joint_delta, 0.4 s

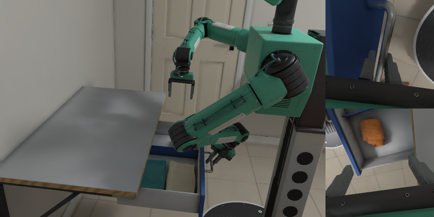R joints 96 50 -107 129 85 -78 -6, 431 -191 970, 0 1 -100, 100 -7 0, 100. L joints 54 4 -131 117 14 -99 45, 258 -6 711, 53 0 -85, -85 0 -53, 17. Torso joints 678. Base. Camera 369 1217 1523, 10 -91 -41, -99 -13 4

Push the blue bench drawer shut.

R500500500500499500500500 L584546542445548625429499 B500500500
